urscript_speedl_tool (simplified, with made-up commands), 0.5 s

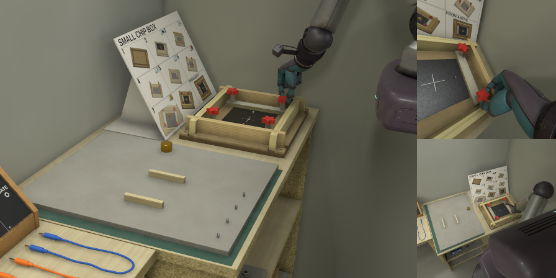R 254 559 1571, -1 100 -1, -33 1 94, 9, tips 14 31 124, 15 65 125, 6 45 62, -10 43 56, -22 41 51. Base. Camera 630, 2 41 91, 100 -4 0

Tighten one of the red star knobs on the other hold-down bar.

speedl(in_tool([0.002, -0.005, -0.001, -0.02, 0.00, 1.04]), a=5)
rq_move(255)
set_thumb([0.000, 0.000, 0.000])
set_index([0.000, 0.000, 0.000])
set_middle([0.000, 0.000, 0.000])
set_ring([0.000, 0.000, 0.000])
set_little([0.000, 0.000, 0.000])
set_base([0.000, 0.000, 0.000])
